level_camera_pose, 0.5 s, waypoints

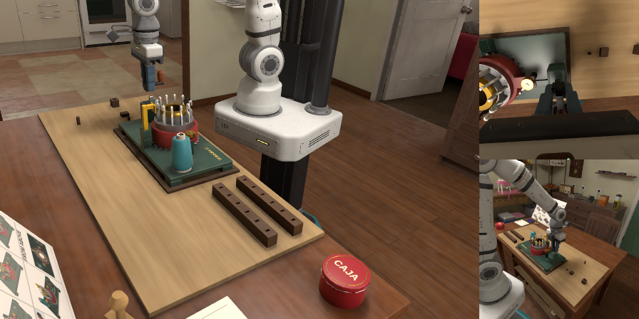R -237 380 1069, 0 100 0, -57 -1 82, 20. Camera 527, 3 49 87, 100 -5 0
R441595517500600500443499582020

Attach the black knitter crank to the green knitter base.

R441597517500600500444500583000
